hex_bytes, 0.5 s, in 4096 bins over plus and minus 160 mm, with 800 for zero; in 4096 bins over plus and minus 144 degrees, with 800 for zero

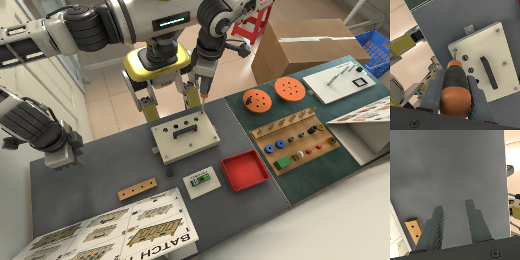R -308 538 191, 0 100 0, -40 0 92, 30. L 52 448 400, 0 100 0, -25 0 -97, 29. Base. Camera 1451, 4 88 48, 100 -5 0

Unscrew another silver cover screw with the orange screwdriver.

800800800800800800BA48027F87A2801801906FCF800800800
